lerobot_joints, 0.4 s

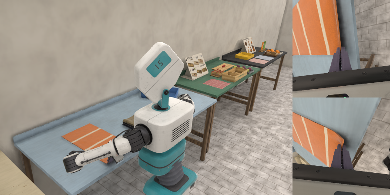R joints 64 59 -105 137 -163 53 5, 377 -117 829, 50 37 -79, -85 1 -53, 3. L joints 61 46 -100 136 21 -76 5, 379 106 829, 52 -18 -84, -85 2 -53, 3. Torso joints 377. Base. Camera -632 986 1880, 58 -71 -41, -77 -64 3
{"right_j1.pos": 63.6, "right_j2.pos": 59.0, "right_j3.pos": -105.4, "right_j4.pos": 136.7, "right_j5.pos": -163.1, "right_j6.pos": 53.5, "right_j7.pos": 4.7, "right_grip.pos": 2, "left_j1.pos": 61.2, "left_j2.pos": 46.2, "left_j3.pos": -100.1, "left_j4.pos": 136.1, "left_j5.pos": 20.8, "left_j6.pos": -76.4, "left_j7.pos": 5.5, "left_grip.pos": 2, "t1.pos": 377.2, "forward.pos": 0.0, "left.pos": 0.0, "turn_left.pos": 0.0}

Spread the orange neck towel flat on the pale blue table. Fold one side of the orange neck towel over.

{"right_j1.pos": 64.9, "right_j2.pos": 59.0, "right_j3.pos": -104.8, "right_j4.pos": 136.5, "right_j5.pos": -160.9, "right_j6.pos": 53.3, "right_j7.pos": 3.7, "right_grip.pos": 33, "left_j1.pos": 62.2, "left_j2.pos": 46.4, "left_j3.pos": -99.2, "left_j4.pos": 136.0, "left_j5.pos": 22.6, "left_j6.pos": -76.2, "left_j7.pos": 4.7, "left_grip.pos": 33, "t1.pos": 377.2, "forward.pos": -0.1, "left.pos": -0.1, "turn_left.pos": 0.0}
